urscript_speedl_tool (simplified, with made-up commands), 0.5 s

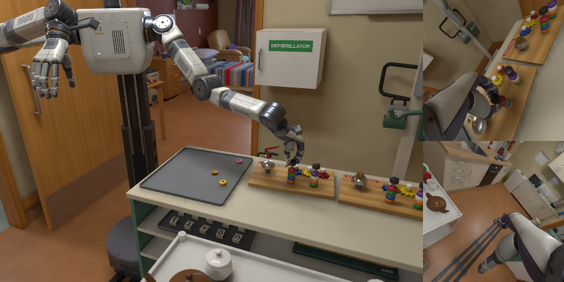R -430 192 867, 0 100 0, -4 0 -100, 96, tips 15 -12 123, 21 106 124, 4 106 125, -13 107 122, -28 104 102. L 295 522 1035, 0 100 0, -84 0 -55, 20, tips 15 -29 124, 23 -65 125, 6 -64 125, -10 -40 63, -21 -39 57. Base. Camera 640, -1 39 92, 100 2 0

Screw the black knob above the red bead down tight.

right: speedl(in_tool([0.000, 0.000, 0.000, 0.00, 0.00, 0.00]), a=5)
right: rq_move(0)
right: set_thumb([0.000, 0.000, 0.000])
right: set_index([0.000, 0.000, 0.000])
right: set_middle([0.000, 0.000, 0.000])
right: set_ring([0.000, 0.000, 0.000])
right: set_little([0.000, 0.000, 0.000])
left: speedl(in_tool([0.000, -0.001, 0.003, 0.00, -0.02, 1.54]), a=5)
left: rq_move(241)
left: set_thumb([0.000, 0.000, 0.000])
left: set_index([0.000, 0.000, 0.000])
left: set_middle([-0.001, 0.002, 0.000])
left: set_ring([0.000, -0.001, -0.008])
left: set_little([0.000, -0.001, -0.005])
set_base([0.000, 0.000, 0.000])
